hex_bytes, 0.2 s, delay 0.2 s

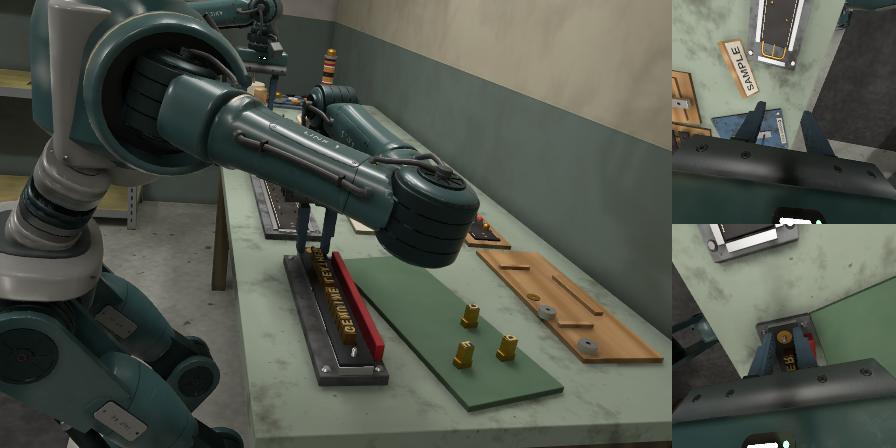R 16 360 822, -1 100 0, 98 1 22, 26. L -144 265 1349, 0 100 0, -98 -1 -21, 50. Base. Camera 1201, 5 36 93, 99 -14 0

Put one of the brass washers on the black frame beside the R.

8018007C8800800800C388008008008008008008BD800800800
